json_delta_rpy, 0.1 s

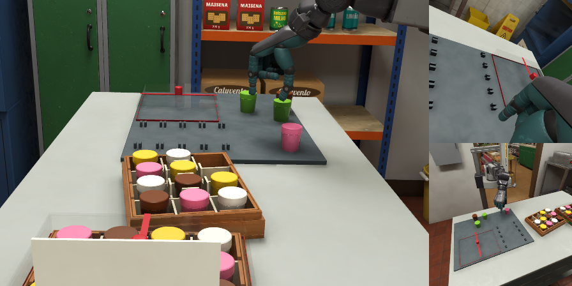R 686 -4 991, 0 1 -100, 88 -47 0, 30, tips 15 14 122, 15 82 123, 7 36 86, -9 31 78, -19 32 70. Base. Camera 669 1034 1240, 11 -94 -33, -99 -12 3

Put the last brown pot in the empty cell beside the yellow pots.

{"arm": {"position": {"x": -4.1, "y": -28.7, "z": 0.0}, "rotation": {"roll": -0.2, "pitch": 0.1, "yaw": -0.6}}}
